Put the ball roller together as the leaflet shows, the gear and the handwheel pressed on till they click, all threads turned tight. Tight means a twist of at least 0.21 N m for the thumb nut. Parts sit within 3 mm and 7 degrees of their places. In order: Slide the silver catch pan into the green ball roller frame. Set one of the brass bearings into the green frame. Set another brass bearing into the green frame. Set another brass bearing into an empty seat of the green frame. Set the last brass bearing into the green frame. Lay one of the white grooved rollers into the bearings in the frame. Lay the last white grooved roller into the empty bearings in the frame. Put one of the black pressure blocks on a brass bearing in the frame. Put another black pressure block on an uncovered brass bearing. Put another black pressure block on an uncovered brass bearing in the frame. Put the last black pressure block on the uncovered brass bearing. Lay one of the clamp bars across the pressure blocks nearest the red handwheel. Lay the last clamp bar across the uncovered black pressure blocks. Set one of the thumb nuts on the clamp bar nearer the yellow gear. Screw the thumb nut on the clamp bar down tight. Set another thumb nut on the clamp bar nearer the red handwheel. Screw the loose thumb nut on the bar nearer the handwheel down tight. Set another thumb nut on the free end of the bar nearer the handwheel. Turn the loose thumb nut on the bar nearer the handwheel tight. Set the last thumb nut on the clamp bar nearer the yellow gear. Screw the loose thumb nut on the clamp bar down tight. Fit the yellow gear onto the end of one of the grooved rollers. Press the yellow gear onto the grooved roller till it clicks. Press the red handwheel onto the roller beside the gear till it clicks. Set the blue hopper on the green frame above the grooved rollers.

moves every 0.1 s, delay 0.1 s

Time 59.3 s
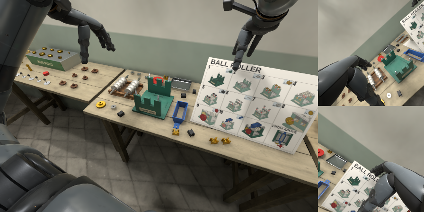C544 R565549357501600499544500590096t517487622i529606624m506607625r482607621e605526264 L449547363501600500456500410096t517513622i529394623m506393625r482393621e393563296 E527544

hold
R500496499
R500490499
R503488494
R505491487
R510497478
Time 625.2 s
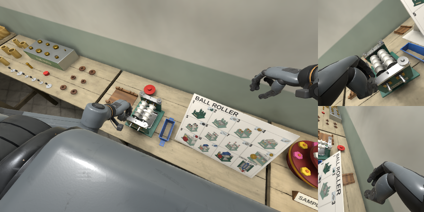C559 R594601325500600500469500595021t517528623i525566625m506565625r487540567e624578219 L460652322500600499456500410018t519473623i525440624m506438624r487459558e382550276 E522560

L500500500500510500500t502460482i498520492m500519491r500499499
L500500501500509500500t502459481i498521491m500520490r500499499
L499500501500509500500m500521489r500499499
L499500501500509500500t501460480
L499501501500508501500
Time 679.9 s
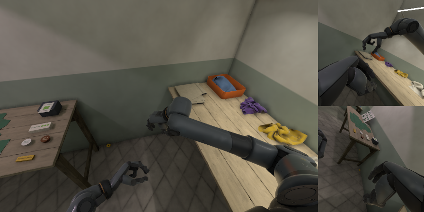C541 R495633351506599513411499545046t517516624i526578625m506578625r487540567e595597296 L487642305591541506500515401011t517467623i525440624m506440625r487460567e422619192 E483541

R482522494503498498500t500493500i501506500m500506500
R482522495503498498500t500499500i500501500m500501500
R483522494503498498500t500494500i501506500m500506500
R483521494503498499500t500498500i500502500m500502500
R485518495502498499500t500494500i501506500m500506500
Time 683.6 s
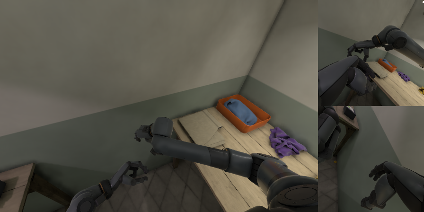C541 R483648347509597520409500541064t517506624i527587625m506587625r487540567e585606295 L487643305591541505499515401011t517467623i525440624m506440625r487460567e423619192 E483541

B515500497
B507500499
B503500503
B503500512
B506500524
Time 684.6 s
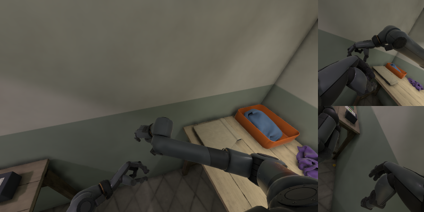C541 R483647348509597520409500541064t517506624i527587625m506587625r487540567e582606298 L487643305591541506500515401011t517467623i525440624m506440625r487460567e422618191 E483541

B521501572
R499500500 B522502577
B523502581
B523502580
B522502576
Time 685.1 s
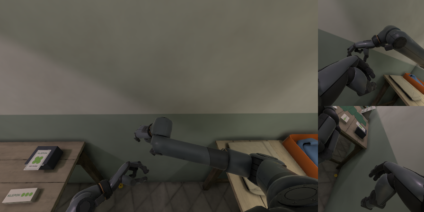C541 R482647347509597520409500541064t517506624i527587625m506587625r487540567e581606299 L486643305591541506500515401011t517467623i525440624m506440625r487460567e422618190 E483541

B521502573
B520502568
B518501562
B516501554
R501500500 B514501545
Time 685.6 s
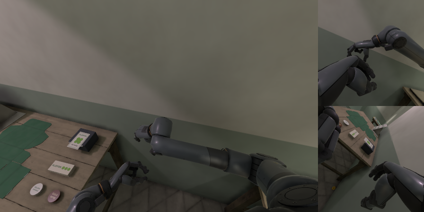C541 R483647347509597520409500541064t517506624i527587625m506587625r487540567e584606295 L486643305591541506500515401011t517467623i525440624m506440625r487460567e422618192 E483541

B511501536
B508501525
R502499499 L502500499 B504501514
hold
hold
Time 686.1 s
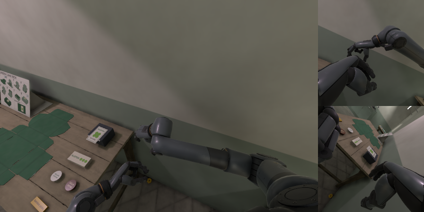C541 R483647348509597520409500541064t517506624i527587625m506587625r487540567e585606295 L487643305591541506499515401011t517467623i525440624m506440625r487460567e423619192 E483541

L501499500
hold
hold
hold
hold
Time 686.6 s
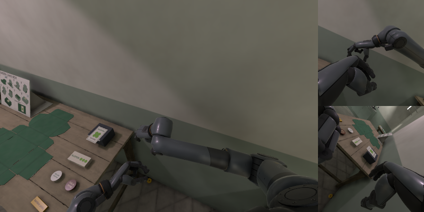C541 R483647348509597520409500541064t517506624i527587625m506587625r487540567e585606295 L487643305591541506500515401011t517467623i525440624m506440625r487460567e423619192 E483541

hold
E505505
E523523
E545546
E557559
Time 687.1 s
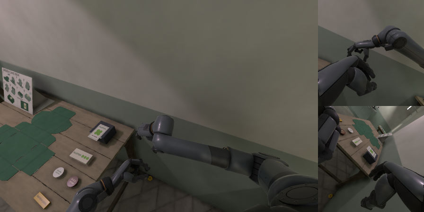C544 R489646349510597520411500545064t517506624i527587625m506587625r487540567e588605292 L491641307591541501494515401011t517467623i525440624m506440625r487460567e421618197 E486544

E548550
hold
hold
hold
hold
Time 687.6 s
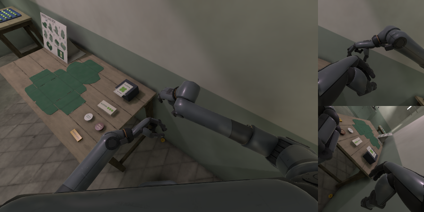C555 R512643352514597518421500562064t517506624i527587625m506587625r487540567e598601277 L506638310590541483475515404011t517467623i525440624m506440625r487460567e416614216 E497556

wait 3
R500501500 L500501500
R500503500e500503500 L500503500e500503500
R500507500e500507500 L500506500e500507500
R500510500e500511500 L500510500e500511500
R500512500e500513500 L500513500e500514500
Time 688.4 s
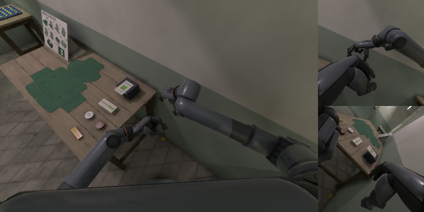C555 R513643352514597518422500562064t517506624i527587625m506587625r487540567e598602276 L506638310590541483475515404011t517467623i525440624m506440625r487460567e416615217 E497556

R500515500e500516500 L500516500e500516500
R500518500e500518500 L500518500e500518500
R500522500e500520499 L500521500e500520500
R500525500e500521499 L500524500e500521501
R500524500e500522499 L500524500e500521501
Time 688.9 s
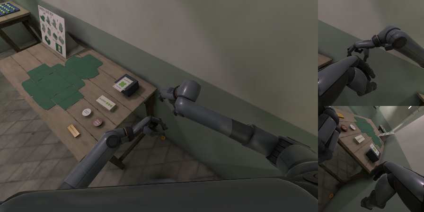C555 R513644352514597518422500562064t517506624i527587625m506587625r487540567e598601276 L506639310590541483475515404011t517467623i525440624m506440625r487460567e416614217 E497556

R500522500e500521499 L500523500e500521500
R500521500e500521499 L500522500e500520500
R500520499e500520500 L500520500e500520500
R500520499e500520500 L500519500e500520500
R500519500e500520500 L500519499e500520499
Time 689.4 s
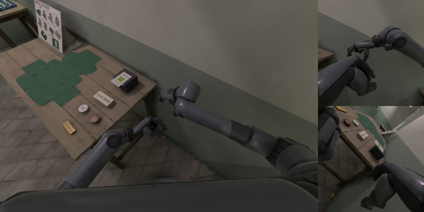C555 R513644352514597518422500562064t517506624i527587625m506587625r487540567e598601276 L506640310590541483475515404011t517467623i525440624m506440625r487460567e416614217 E497556

R500519500e500520500 L500519499e500520499
R500520500e500520500 L500521500e500520500
R500520500e500520500 L500520500e500520501
R500519500e500520500 L500519500e500520500
R500518500e500520501 L500518500e500520500
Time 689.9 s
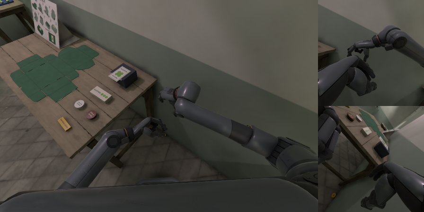C555 R513644352514597518422500562064t517506624i527587625m506587625r487540567e598602276 L506639310590541483475515404011t517467623i525440624m506440625r487460567e416615217 E497556

R500520500e500520500 L500520500e500520500
R500520500e500520500 L500521500e500520500
R500520500e500520500 L500520500e500520500
R500519500e500520500 L500519500e500520500
R500519500e500520500 L500519500e500520500
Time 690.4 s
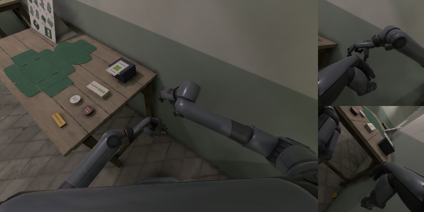C555 R513644352514597518422500562064t517506624i527587625m506587625r487540567e598601276 L506639310590541483475515404011t517467623i525440624m506440625r487460567e416614217 E497556

R500519500e500520500 L500519500e500520500
R500521500e500520500 L500521500e500520500
R500521500e500520500 L500521500e500520500
R500520500e500520500 L500520500e500520500
R500519500e500520500 L500519500e500520500
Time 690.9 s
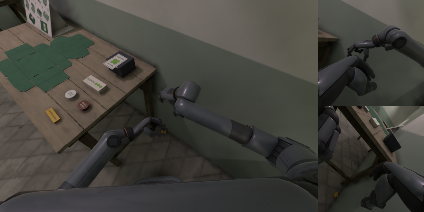C555 R513644352514597518422500562064t517506624i527587625m506587625r487540567e598601276 L506640310590541483475515404011t517467623i525440624m506440625r487460567e416614217 E497556

R500519499e500520500 L500519500e500520500
R500520499e500520500 L500520500e500520500
R500520500e500520500 L500520500e500520500
R500520500e500520500 L500520500e500520500
R500519500e500520501 L500519500e500520500
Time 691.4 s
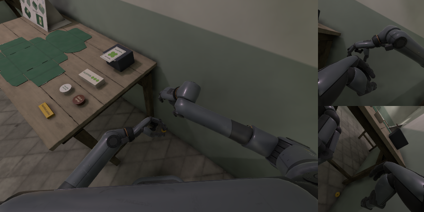C555 R513644352514597518422500562064t517506624i527587625m506587625r487540567e598601276 L506639310590541483475515404011t517467623i525440624m506440625r487460567e416614217 E497556

R500519500e500520501 L500519500e500520500
R500520500e500520500 L500520500e500520500
R500521500e500520500 L500521500e500520500
R500521500e500520500 L500520500e500520500
R500520500e500520500 L500520500e500520500
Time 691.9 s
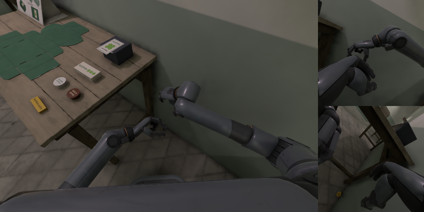C555 R513644352514597518422500562064t517506624i527587625m506587625r487540567e598601276 L506639310590541483475515404011t517467623i525440624m506440625r487460567e416614217 E497556

R500519500e500520500 L500520499e500520500
R500520500e500520500 L500520499e500520500
R500520500e500520500 L500520500e500520500
R500519500e500520500 L499519500e500520500
R500519500e500520500 L500519500e500520500
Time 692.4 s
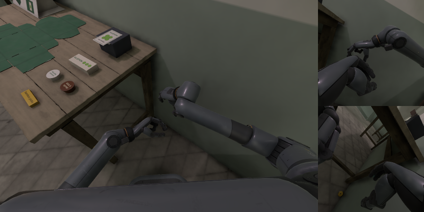C555 R513644352514597518422500562064t517506624i527587625m506587625r487540567e598601276 L506639310590541483475515404011t517467623i525440624m506440625r487460567e416614217 E497556

R500517500e500519501 L500518500e500520500
R500514500e501518501 L500515500e500520500
R500511500e501515501 L500511500e500516499
R500508500e500509500 L500508500e500510500
R500505500e500504500 L500504500e500504500
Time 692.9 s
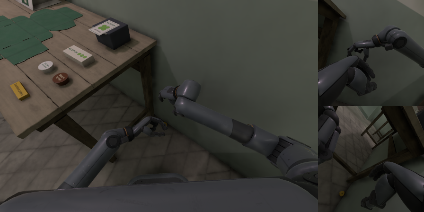C555 R513642352514597518422500562064t517506624i527587625m506587625r487540567e598601276 L506638310590541483475515404011t517467623i525440624m506440625r487460567e416614216 E497556

hold
hold
hold
R500502500 L500502500
R500504500e500504500 L500504500e500504500
R500507500e500508500 L500507500e500508500
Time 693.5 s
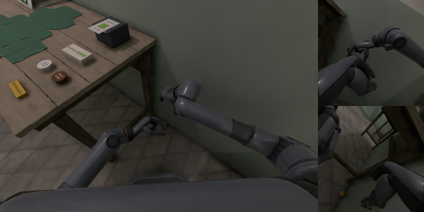C555 R513643352514597518422500562064t517506624i527587625m506587625r487540567e598601276 L506638310590541483475515404011t517467623i525440624m506440625r487460567e416614216 E497556

R500511500e500512500 L500511500e500512500
R500514500e500514500 L500514500e500514500
R500517500e500517500 L500517500e500517500
R500520500e500519500 L500520500e500519500
R500523500e500521499 L500523500e500520501
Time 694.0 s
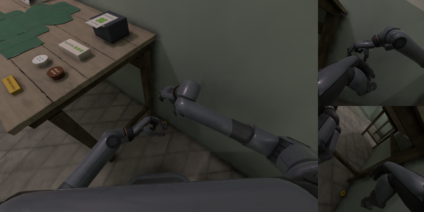C555 R513643352514597518422500562064t517506624i527587625m506587625r487540567e598602276 L506638310590541483475515404011t517467623i525440624m506440625r487460567e416615216 E497556

R500525500e499522498 L500525500e500520501
R500522500e500521499 L500523500e500520500
R500521500e500520500 L500521500e500520500
R500520500e500520500 L500520500e500520500
R500519500e500520500 L500520500e500520500
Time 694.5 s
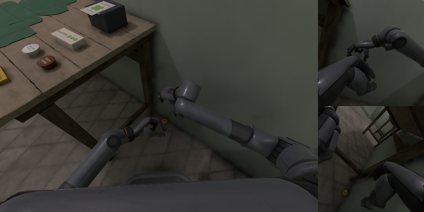C555 R513644352514597518422500562064t517506624i527587625m506587625r487540567e598601276 L506639310590541483475515404011t517467623i525440624m506440625r487460567e416614217 E497556

R500519500e500520500 L500520500e500520500
R500520500e500520500 L500520500e500520500
R500520500e500520500 L500519500e500520500
R500520499e500520500 L500520500e500520500
R500520499e500520500 L500520500e500520500
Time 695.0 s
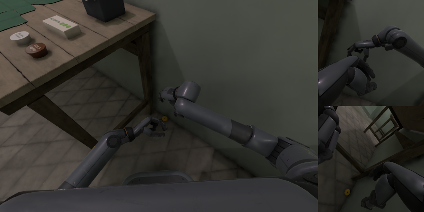C555 R513644352514597518422500562064t517506624i527587625m506587625r487540567e598602276 L506639310590541483475515404011t517467623i525440624m506440625r487460567e416615217 E497556

R500519500e500520500 L500519500e500520500
R500520500e500520500 L500520500e500520500
R500520500e500520500 L500521500e500520500
R500520500e500520500 L500520500e500520500
R500519500e500520500 L500519500e500520500
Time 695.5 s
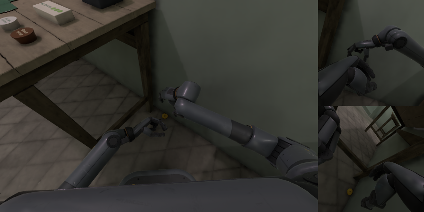C555 R513644352514597518422500562064t517506624i527587625m506587625r487540567e598602276 L506640310590541483475515404011t517467623i525440624m506440625r487460567e416615217 E497556

R500519500e500520500 L500519500e500520499
R500521500e500520500 L500521499e500520500
R500521500e500520500 L500521500e500520500
R500520500e500520500 L500520500e500520500
R500519500e500520500 L500518500e500520500
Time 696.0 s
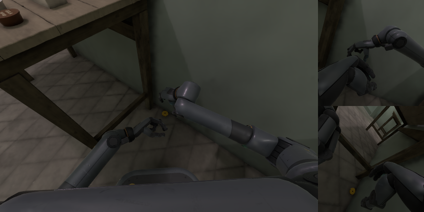C555 R513644352514597518422500562064t517506624i527587625m506587625r487540567e598602276 L506640310590541483475515404011t517467623i525440624m506440625r487460567e416615217 E497556

R500519500e500520500 L500518500e499520500
R500520500e500520500 L500520500e500520500
R500519500e500520500 L500520500e500520500
R500520500e500520500 L500521500e500520500
R500521500e500520500 L500521500e500520500
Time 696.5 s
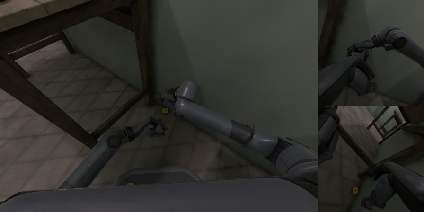C555 R513644352514597518422500562064t517506624i527587625m506587625r487540567e598602276 L506639310590541483475515404011t517467623i525440624m506440625r487460567e416615217 E497556

R500520500e500520500 L500519500e500520500
R500519500e500520500 L500518500e500520500
R500520500e500520500 L499521500e500520500
R500520500e500520500 L500521500e500520500
R500520500e500520500 L500520500e500520500
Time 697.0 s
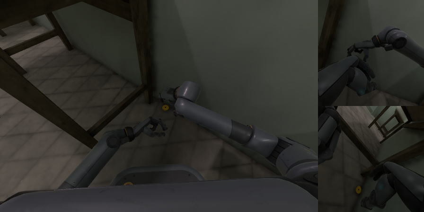C555 R513644352514597518422500562064t517506624i527587625m506587625r487540567e598601276 L506640310590541483475515404011t517467623i525440624m506440625r487460567e416614217 E497556

R500519500e500520500 L500519500e500520500
R500520500e500520500 L500520500e500520500
R500519500e500520500 L500519500e500520500
R500520500e500520500 L500520500e500520500
R500519500e500519500 L500519500e500520500
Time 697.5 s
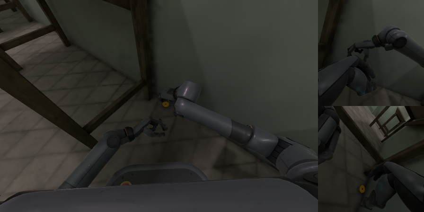C555 R513644352514597518422500562064t517506624i527587625m506587625r487540567e598601276 L506639310590541483475515404011t517467623i525440624m506440625r487460567e416614217 E497556

R500517500e501519501 L500517500e500520499
R500513500e501518502 L500513500e500519499
R500510500e501513501 L500510500e500514499
R500507500e500507500 L500507500e500508500
hold
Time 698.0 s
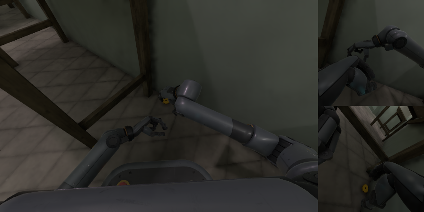C555 R513642352514597518422500562064t517506624i527587625m506587625r487540567e598601276 L506637310590541483475515404011t517467623i525440624m506440625r487460567e416614216 E497556

hold
hold
hold
R499506507
R497513515
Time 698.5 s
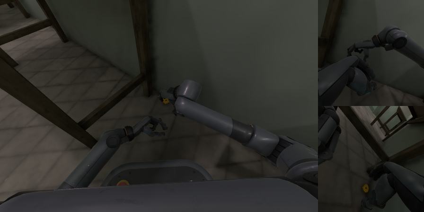C555 R512644354514597518422500562064t517506624i527587625m506587625r487540567e597601277 L506638310590541483475515404011t517467623i525440624m506440625r487460567e416614216 E497556

R494520524
R492525530501499500500t500499500m500501500
R491528534
R492529535
R492529534
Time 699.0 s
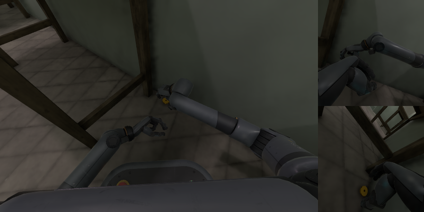C555 R508657370514597518421500561065t516506624i527587625m506588625r487540567e586602286 L506638310590541483475515404011t517467623i525440624m506440625r487460567e416614216 E497556

R493529532i500501500
R496528528501499500500
R500527522
R503525516501500500500
R505523512
